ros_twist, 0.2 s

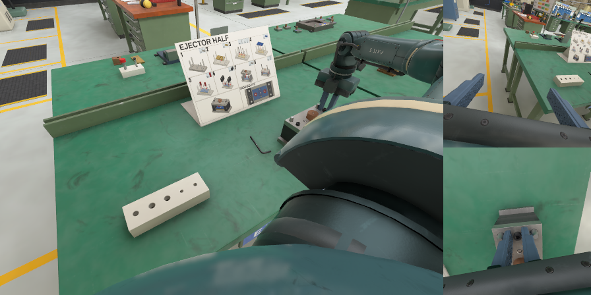R 239 -729 102, 0 0 -100, -100 8 0, 17. L 278 390 265, 79 -53 -32, -56 -83 0, 110. Base. Head -46 45. Camera 86 -58 498, 49 -50 -71, -72 -70 0

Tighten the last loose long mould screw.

right_twist: {linear: {x: -0.001, y: -0.001, z: 0.000}, angular: {x: 0.00, y: 0.00, z: 2.09}}
right_gripper: {position: 0.017}
left_twist: {linear: {x: 0.000, y: 0.000, z: 0.000}, angular: {x: 0.00, y: 0.00, z: 0.00}}
left_gripper: {position: 0.110}
cmd_vel: {linear: {x: 0.000, y: 0.000}, angular: {z: 0.00}}
head: {pan: 0.00, tilt: 0.00}
